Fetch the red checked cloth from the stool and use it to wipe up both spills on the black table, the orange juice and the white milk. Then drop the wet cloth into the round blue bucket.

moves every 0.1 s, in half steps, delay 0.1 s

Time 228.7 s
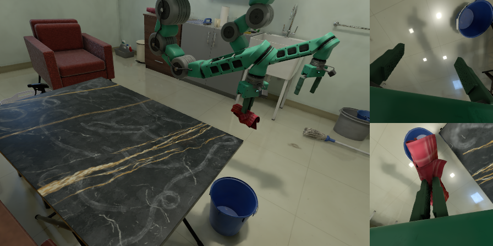C534 R578607434500600500411500453007e509579488 L671602504500600500408500460104e596575550

B495513559
B496510548
B497508536
B498505522
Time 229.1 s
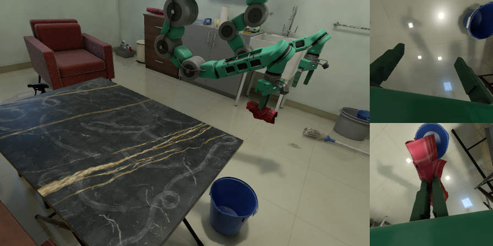C534 R595607445500600500420500440007e518579486 L676602528500600500416500446104e595575562

hold
hold
B500500500
hold
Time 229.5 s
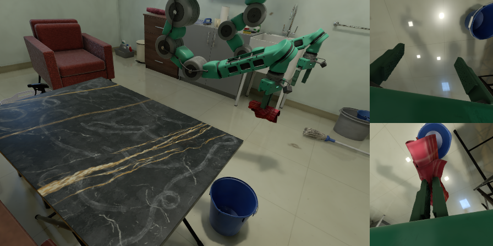C534 R597607445500600500421500439007e519579486 L676602530500600500416500445104e595575563

hold
hold
hold
hold
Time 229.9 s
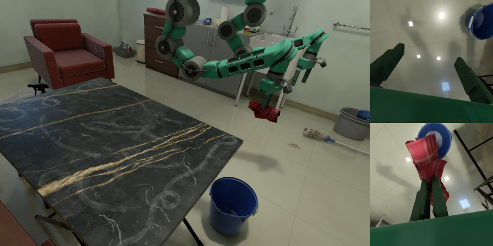C534 R597607446500600500421500439007e519579486 L676602530500600500417500445104e595575563

hold
hold
hold
hold
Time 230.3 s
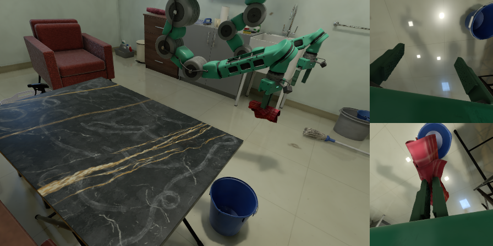C534 R597607446500600500421500439007e519579486 L676602530500600500417500445104e595575563

hold
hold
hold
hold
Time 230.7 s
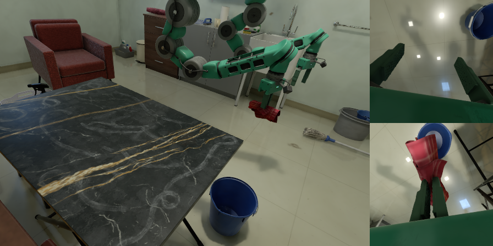C534 R597607446500600500421500439007e519579486 L676602530500600500417500445104e595575563

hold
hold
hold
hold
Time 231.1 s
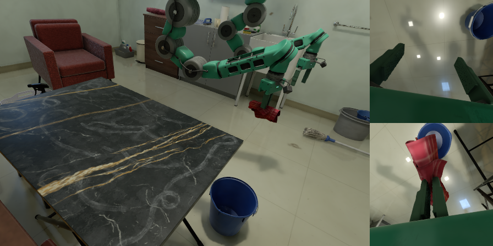C534 R597607446500600500421500439007e519579486 L676602530500600500417500445104e595575563

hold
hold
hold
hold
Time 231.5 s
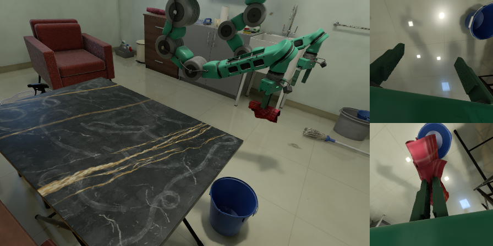C534 R597607446500600500421500439007e519579486 L676602530500600500417500445104e595575563

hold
R498522499500498500500
R499548497500496500500e492522504
R498576495500492500500
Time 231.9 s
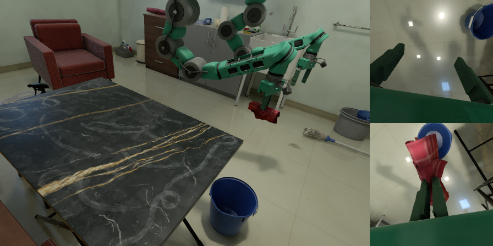C534 R597611445500600500421500438007e518582487 L676602530500600500417500445104e595575563

R498594495500490500500
R498602495500490500500
R498604493500490500500
R496604492498490499500
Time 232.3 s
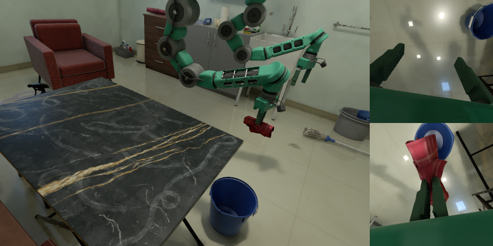C534 R596630444500600500425500433007e516589488 L676602530500600500417500445104e595575563

R496606494498490499500
R496604494501490498500
R498606493501490498500
R498604493498490499500
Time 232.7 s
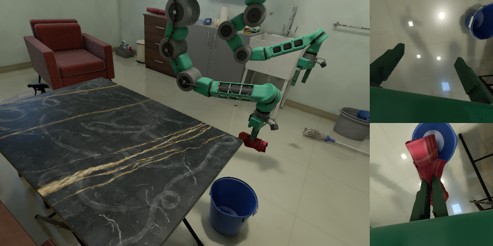C534 R596652443500600501430500428007e513594489 L676602530500600500417500445104e595575563

R496606492498490499500
R496606494500490500500
R496604494500490500500
R498604493498490499500
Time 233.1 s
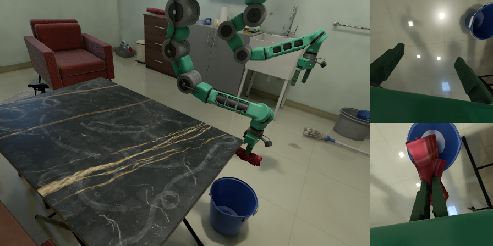C534 R595675442499600500436500424007e514597488 L676602530500600500417500445104e595575563

R498606493499490497500
R496606492499490497500
R496604492500488500500
R496600492500490500500
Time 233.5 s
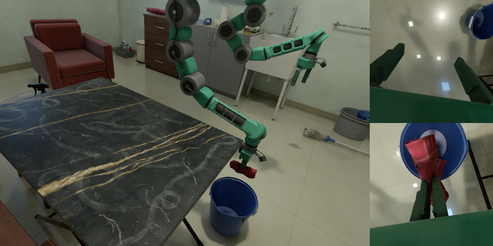C534 R594700440500600500442500418007e520598484 L676602530500600500417500445104e595575563

R498596493498490499500
R498578495498492499500
R499554497
R501524496501498498500
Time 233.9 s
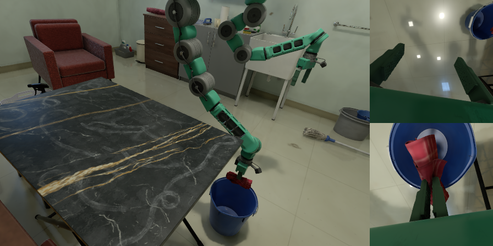C534 R594716439499600500446500416007e529595479 L676602530500600500417500445104e595575563

R499508497
hold
hold
R502498501498498499500
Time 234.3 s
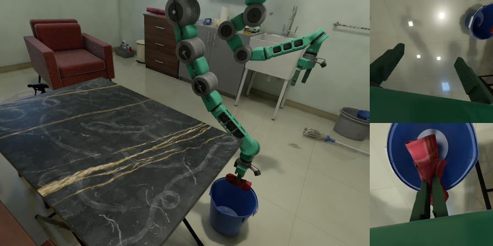C534 R594718439500600500446500416007e532594477 L676602530500600500417500445104e595575563

R502498501
hold
hold
hold
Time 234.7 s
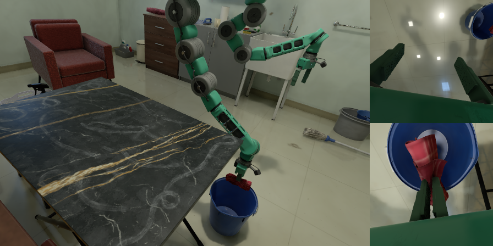C534 R594718439500600500447500415007e531594477 L676602530500600500417500445104e595575563

hold
hold
hold
hold
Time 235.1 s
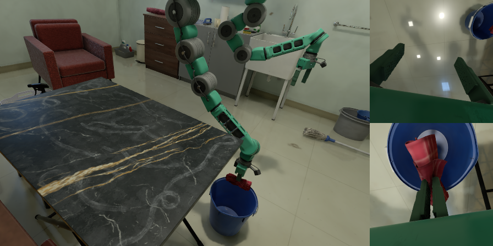C534 R594718439500600500447500415007e531594477 L676602530500600500417500445104e595575563

R500500500500500500540
R500500500500500500540
R500500500500500500540
R500500500500500500540
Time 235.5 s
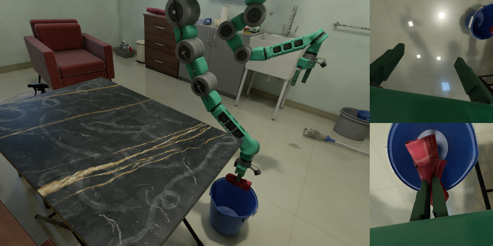C534 R594718439500600500447500415007e531594477 L676602530500600500417500445104e595575563

R500500500500500500540
R500500500500500500540
R500500500500500500540
R500500500500500500540
